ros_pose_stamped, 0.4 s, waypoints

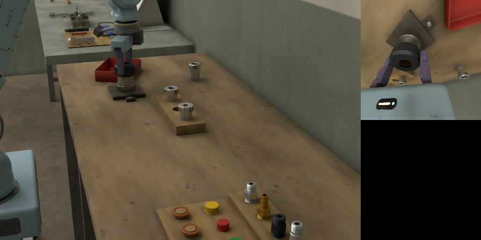R 464 231 78, 0 0 -100, 50 87 0, 57. Camera 202 -1179 489, 26 89 -38, 96 -28 -1
pose: {position: {x: 0.4638, y: 0.2311, z: 0.0782}, orientation: {x: 0.258, y: 0.966, z: 0.001, w: 0.002}}
gripper: {position: 0.0569}

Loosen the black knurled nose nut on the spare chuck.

pose: {position: {x: 0.4414, y: 0.2333, z: 0.0782}, orientation: {x: -0.180, y: 0.984, z: -0.004, w: -0.001}}
gripper: {position: 0.0475}
